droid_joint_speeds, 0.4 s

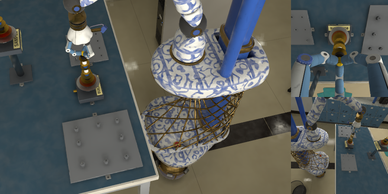R joints 4 19 7 96 -2 64 -56, 514 18 1037, 0 1 -100, 49 87 1, 8, tips 0 -12 131, 11 6 131, -11 6 131. Torso joints 530. Base. Camera 531 942 2028, -17 -55 -82, -97 25 3

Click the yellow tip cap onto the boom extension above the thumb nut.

[0.00, 0.04, 0.00, 0.03, -0.01, -0.07, 0.00, 1.00, 0.000, -0.002, 0.003, 0.000, 0.000, 0.000, 0.000, 0.000, 0.000, -0.001, 0.000, 0.000, 0.000]
